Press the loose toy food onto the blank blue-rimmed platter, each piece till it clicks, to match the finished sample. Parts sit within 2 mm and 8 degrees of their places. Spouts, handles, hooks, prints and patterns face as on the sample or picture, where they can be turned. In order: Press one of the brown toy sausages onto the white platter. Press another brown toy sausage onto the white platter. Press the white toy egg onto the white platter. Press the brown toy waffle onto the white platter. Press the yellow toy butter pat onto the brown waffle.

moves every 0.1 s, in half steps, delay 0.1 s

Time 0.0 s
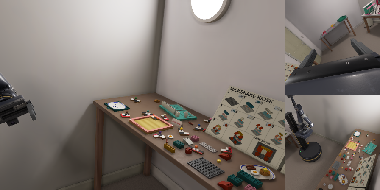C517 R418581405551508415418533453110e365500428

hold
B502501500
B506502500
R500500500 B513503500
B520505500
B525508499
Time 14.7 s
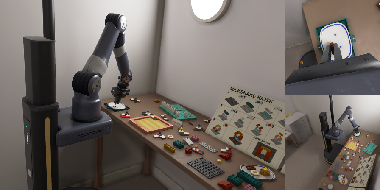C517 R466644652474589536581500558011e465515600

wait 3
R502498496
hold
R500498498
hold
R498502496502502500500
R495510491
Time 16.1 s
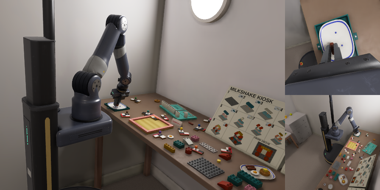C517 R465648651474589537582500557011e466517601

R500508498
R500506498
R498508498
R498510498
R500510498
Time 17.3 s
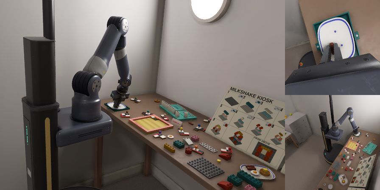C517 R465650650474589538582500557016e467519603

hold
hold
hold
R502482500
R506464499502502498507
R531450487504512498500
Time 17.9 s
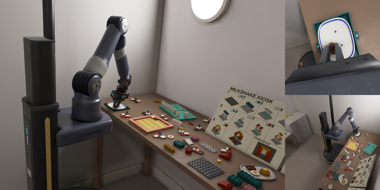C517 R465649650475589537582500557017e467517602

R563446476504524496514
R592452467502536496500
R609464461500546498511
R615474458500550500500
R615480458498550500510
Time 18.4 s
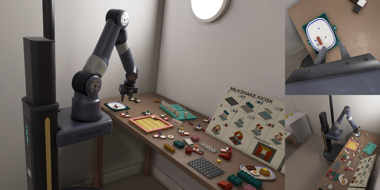C517 R484637644488589545594496533043e468509588

R617484456498552498500
R611488457500552498507
R615492456500552500500
R615494456500550500500
R617496456502552498500
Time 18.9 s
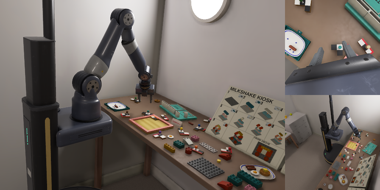C517 R516633633509589545599497485060e476509579

R617498454502552498500
R617500454504550498500
R618502452506548497500
R618506452506544497500
R615508454506542497500
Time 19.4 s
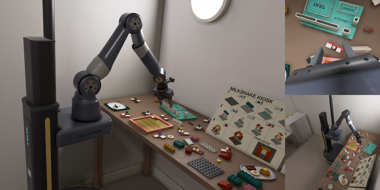C517 R548633621530588538581498442060e487513575

R611512457507538495500
R601516460507532495500
R582518466507526495500
R559518476504518496500
R540518484502510498500
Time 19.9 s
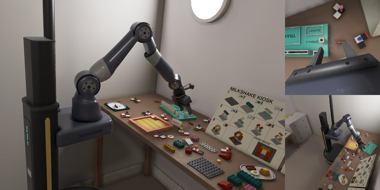C517 R577637610544584531558500418060e500523573

R527516489500504498500
R515516491500502498500
R506514497500502500500
R502508498
hold
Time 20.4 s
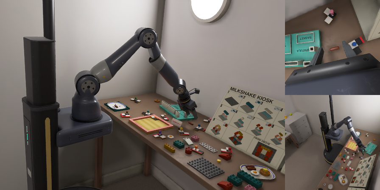C517 R584642608546584529553501415060e505528572

hold
hold
hold
R498498500
R496498502
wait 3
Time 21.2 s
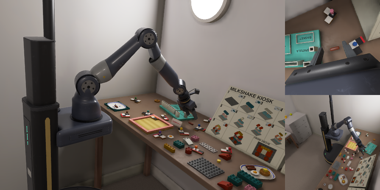C517 R584642608546584529553500415060e505528573

R500512500500500500487
R502526500
R502534500
R500534500
R498528500
R498518498
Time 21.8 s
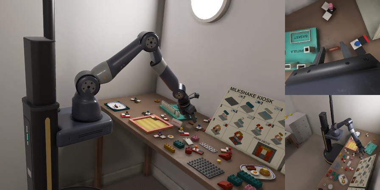C517 R585649608546584529553501415047e508533574

R498508498
hold
hold
R498500500500500500480
hold
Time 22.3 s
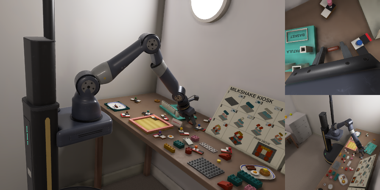C517 R584652608546584529553501415047e510535574

hold
hold
hold
hold
R498480500500500498500
R494460501
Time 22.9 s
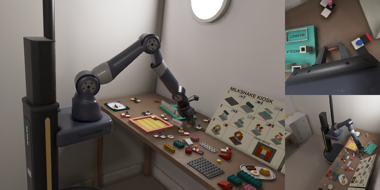C517 R584651608546584529553500415037e510535574

R475442507502502496500
R454430515506504497500
R427436525508506499500
R404446534508506501500
R392460537508508501500
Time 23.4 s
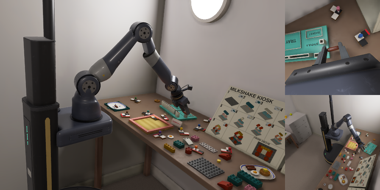C517 R569634614549581531549504413037e494519574

R387472539508508503500
R385482538508506505500
R383488540508506505500
R381492542508506503500
R381496542508504503500
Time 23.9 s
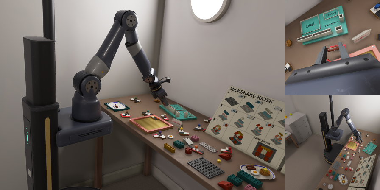C517 R540630623549580533543510410037e479510578

R381500540506502503500
R379504542
R377508544500498502500
R375512543498496502500
R377514542494492499500
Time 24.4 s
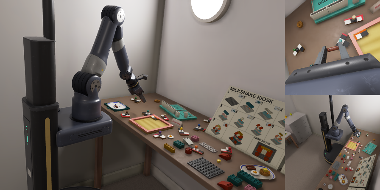C517 R503631635549580534542512410037e459506587

R379518542492488499500
R381522540492488501500
R383526538490486499500
R402528532492486499500
R425528524494488501500
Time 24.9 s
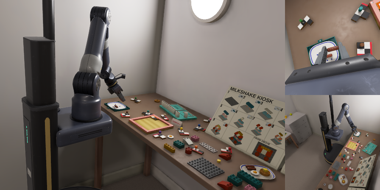C517 R474637644547582533552504415037e445508596

R450528517494490501500
R469526511494492501500
R485524505
R496518500
R500510498
